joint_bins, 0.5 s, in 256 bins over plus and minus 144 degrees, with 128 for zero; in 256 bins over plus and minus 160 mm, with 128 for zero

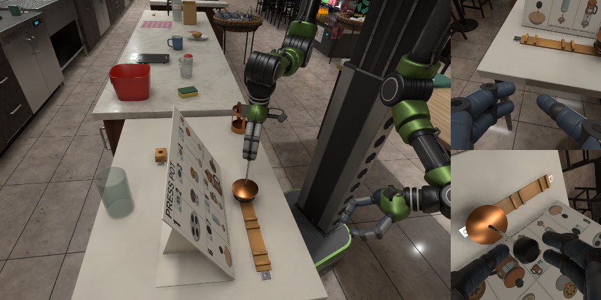R joints -33 16 87 -1 -108 -17, 530 97 190, 37 44 -82, 53 62 57, 37, tips 0 -27 145, 12 27 147, -12 27 147. L joints 63 -10 84 54 -110 -6, 377 370 91, 80 -19 -57, -24 -97 0, 24, tips 0 21 146, 12 -20 147, -12 -20 146. Torso joints 831. Base. Camera 885 546 642, -41 -67 -62, -88 48 5

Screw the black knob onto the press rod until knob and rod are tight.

132 139 112 126 138 68 76 128 128 128 128 128 128 128 128 128 128 128 128 128 128 128 48 128 128 128 128 128 128 128 128 128 128 128 128 128
